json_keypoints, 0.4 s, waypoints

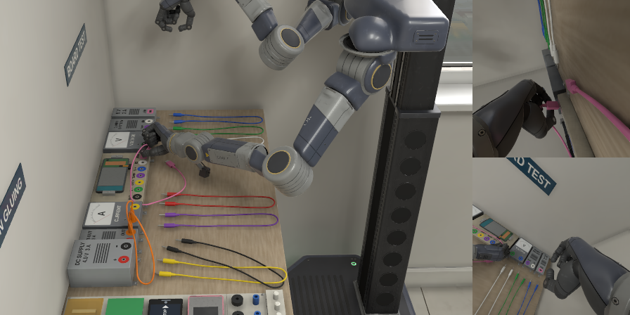R 538 -117 339, 0 0 -100, 100 0 0, 6, tips 17 32 106, 18 62 108, 6 43 74, -10 40 66, -21 39 60. L 647 24 43, 90 -7 -42, 3 99 -10, 0, tips 16 -42 106, 19 -50 107, 7 -45 61, -10 -43 56, -22 -42 51. Base. Camera 422 1518 999, -3 -83 -55, -100 3 1
{"right": {"points": [538.1, -116.5, 459.4, 524.8, -116.8, 339.5, 550.6, -116.8, 339.4], "thumb": [17.2, 31.9, 105.9], "index": [17.8, 62.1, 108.0], "middle": [6.1, 43.2, 74.2], "ring": [-9.6, 40.2, 66.4], "little": [-21.2, 39.4, 59.9]}, "left": {"points": [538.2, 32.5, 93.5, 647.0, 33.9, 42.1, 646.5, 14.0, 44.2], "thumb": [16.1, -41.8, 105.9], "index": [19.5, -50.1, 107.3], "middle": [6.7, -45.3, 60.8], "ring": [-10.1, -43.0, 56.2], "little": [-22.0, -41.8, 51.3]}, "base": [0.0, 0.0, 0.000]}

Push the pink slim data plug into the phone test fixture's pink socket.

{"right": {"points": [536.9, -116.4, 460.0, 523.6, -116.6, 340.1, 549.6, -116.6, 340.0], "thumb": [17.2, 31.8, 106.0], "index": [17.1, 62.3, 107.6], "middle": [6.0, 43.3, 75.0], "ring": [-9.7, 40.9, 66.1], "little": [-20.4, 39.4, 59.7]}, "left": {"points": [537.2, 32.5, 91.6, 646.1, 33.9, 40.3, 645.5, 14.0, 42.4], "thumb": [20.1, -55.8, 95.9], "index": [22.5, -37.1, 96.4], "middle": [6.7, -44.2, 65.1], "ring": [-10.1, -42.0, 58.2], "little": [-21.4, -41.3, 51.6]}}
